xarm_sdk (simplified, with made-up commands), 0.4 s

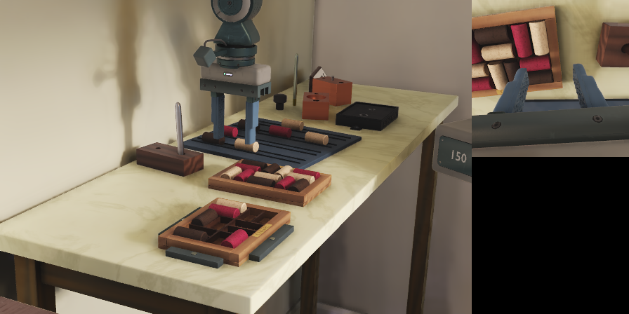R 517 -267 901, 0 0 -100, 42 -91 0, 51. Base. Camera 1238 739 1248, -56 -77 -30, -81 58 2
arm.set_servo_cartesian([516.7, -267.2, 900.6, -179.9, -0.3, 24.6])
arm.set_gripper_position(391)
base.move(0.0, 0.0, 0.0)

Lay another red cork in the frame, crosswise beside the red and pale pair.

arm.set_servo_cartesian([455.5, -355.4, 896.2, -179.9, 0.1, 23.2])
